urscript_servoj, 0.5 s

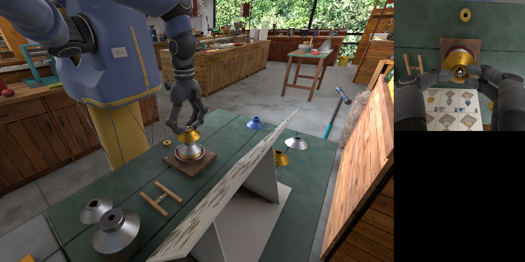R joints 118 35 -118 124 -69 13 90, 626 -149 141, -1 0 -100, 8 100 0, 24, tips 0 -24 159, 15 22 160, -15 22 160. Torso joints 627. Base. Camera 977 -547 452, -53 67 -52, 80 60 -3
servoj([2.0661, 0.6115, -2.0607, 2.1627, -1.1990, 0.2294, 1.5695])
rq_move(215)
set_thumb([0.000, -0.024, 0.159])
set_index([0.015, 0.022, 0.160])
set_middle([-0.015, 0.022, 0.160])
set_torso([0.627])
set_base([0.000, 0.000, 0.0000])

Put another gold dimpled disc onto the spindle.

servoj([2.0571, 0.6106, -2.0619, 2.1598, -1.1965, 0.2222, 1.5764])
rq_move(240)
set_thumb([0.000, -0.018, 0.156])
set_index([0.015, 0.017, 0.158])
set_middle([-0.015, 0.018, 0.158])
set_base([0.000, 0.000, 0.0004])
